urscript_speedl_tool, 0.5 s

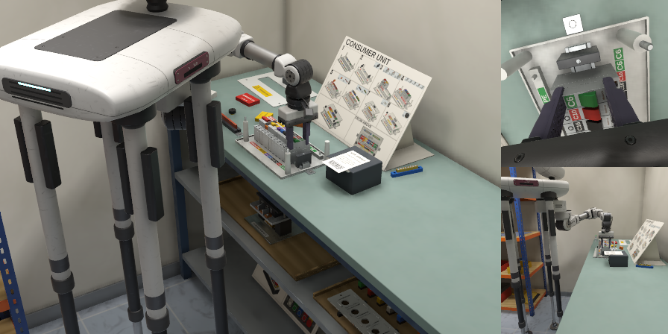R 115 1006 1889, 0 100 0, -86 0 -50, 44. Base. Camera 1077, -1 50 87, 100 3 0

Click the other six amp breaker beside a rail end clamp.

speedl(in_tool([0.000, 0.000, -0.010, 0.00, 0.00, 0.00]), a=5)
rq_move(123)
set_base([0.000, 0.000, 0.000])
